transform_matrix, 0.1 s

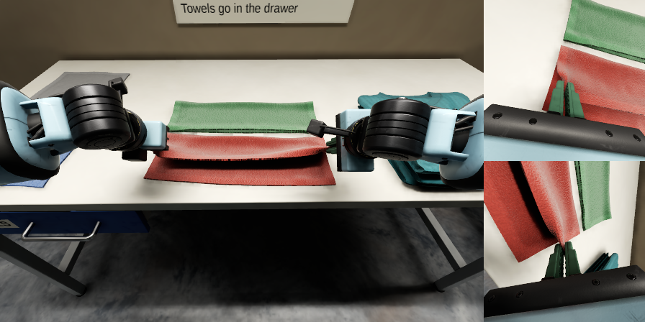R 608 -207 866, 66 1 -75, 75 1 66, 5. L 610 198 867, 61 0 -80, 0 -100 0, 5. Base. Head 0 46. Camera 223 0 1217, 70 0 -72, 0 -100 0
right matrix: -0.017 0.747 0.665 0.608 1.000 0.011 0.014 -0.207 0.003 0.665 -0.747 0.866; gripper: 0.005
left matrix: 0.795 0.004 0.606 0.610 0.002 -1.000 0.003 0.198 0.606 -0.001 -0.795 0.867; gripper: 0.005
base: 0.000 0.000 0.000
head: 0.000 0.801

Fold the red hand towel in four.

right matrix: -0.017 0.759 0.651 0.594 1.000 0.011 0.014 -0.207 0.004 0.651 -0.759 0.852; gripper: 0.007
left matrix: 0.810 0.004 0.586 0.597 0.002 -1.000 0.003 0.198 0.586 -0.001 -0.810 0.853; gripper: 0.007
